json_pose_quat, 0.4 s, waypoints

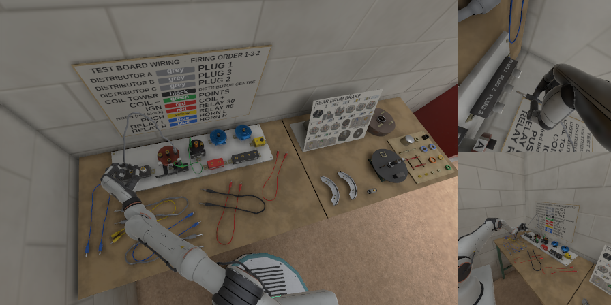R 732 676 136, 97 -14 -19, 16 98 7, 0, tips 24 51 153, 26 80 156, 9 64 89, -15 61 79, -31 60 72. Base. Camera 360 365 989, 43 -14 -89, -9 -99 11
{"arm": {"position": [0.732, 0.676, 0.136], "rotation": [0.635, 0.085, 0.767, -0.023], "gripper": 0.000, "thumb": [0.024, 0.051, 0.153], "index": [0.026, 0.080, 0.156], "middle": [0.009, 0.064, 0.089], "ring": [-0.015, 0.061, 0.079], "little": [-0.031, 0.060, 0.072]}, "base": [0.000, 0.000, 0.000]}

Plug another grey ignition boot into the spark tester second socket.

{"arm": {"position": [0.732, 0.674, 0.130], "rotation": [0.636, 0.087, 0.767, -0.020], "thumb": [0.027, 0.070, 0.144], "index": [0.030, 0.062, 0.146], "middle": [0.009, 0.064, 0.090], "little": [-0.031, 0.059, 0.073]}}
